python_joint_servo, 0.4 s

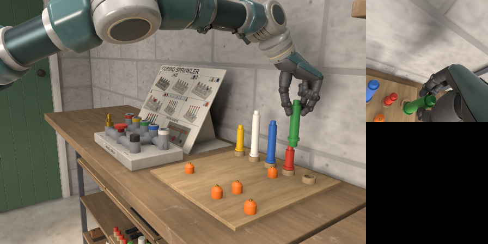R joints 52 127 -77 58 -81 54 -148, 27 -862 188, -1 0 -100, -5 -100 0, 16, tips 15 30 124, 24 61 125, 6 61 125, -10 41 60, -21 40 55. Torso joints 625. Base. Camera -563 -398 322, 93 -29 -23, -30 -95 0
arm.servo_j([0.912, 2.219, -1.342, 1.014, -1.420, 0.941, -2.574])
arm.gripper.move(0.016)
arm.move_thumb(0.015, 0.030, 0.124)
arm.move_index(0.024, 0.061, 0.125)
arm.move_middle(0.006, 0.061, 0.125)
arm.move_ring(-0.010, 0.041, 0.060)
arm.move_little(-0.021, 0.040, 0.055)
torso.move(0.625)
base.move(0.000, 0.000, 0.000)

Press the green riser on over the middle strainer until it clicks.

arm.servo_j([0.819, 2.394, -1.227, 1.406, -1.452, 0.961, -2.361])
arm.gripper.move(0.001)
arm.move_thumb(0.016, 0.038, 0.122)
arm.move_index(0.023, 0.058, 0.124)
arm.move_middle(0.006, 0.058, 0.124)
arm.move_ring(-0.010, 0.042, 0.058)
arm.move_little(-0.021, 0.041, 0.053)
